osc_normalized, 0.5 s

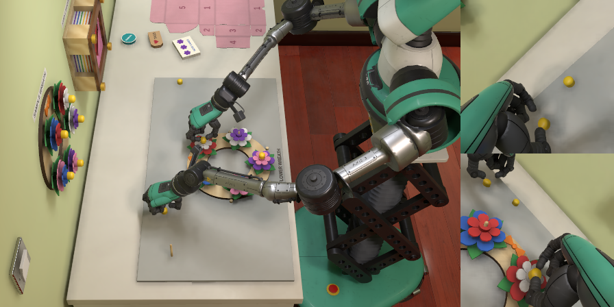R 552 -46 60, 0 1 -100, 97 26 0, 5, tips 18 32 106, 18 61 109, 6 44 69, -10 41 62, -21 40 56. L 661 184 30, 0 0 -100, -99 13 0, 16, tips 17 -25 106, 17 -69 108, 6 -43 74, -10 -40 66, -21 -39 60. Base. Camera 521 1194 1491, -3 -64 -77, -100 1 2

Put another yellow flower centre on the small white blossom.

[0.000, 0.000, 0.065, 0.000, 0.000, 0.000, 0.78, -0.001, -0.025, 0.001, 0.000, 0.042, 0.005, 0.000, 0.000, 0.007, 0.000, 0.000, 0.000, 0.000, 0.000, 0.000, 0.000, 0.000, 0.000, 0.000, 0.000, 0.000, 0.67, 0.000, 0.000, 0.000, 0.000, 0.000, 0.000, 0.000, 0.000, 0.000, 0.000, 0.000, 0.000, 0.000, 0.000, 0.000, 0.000, 0.000, 0.000]
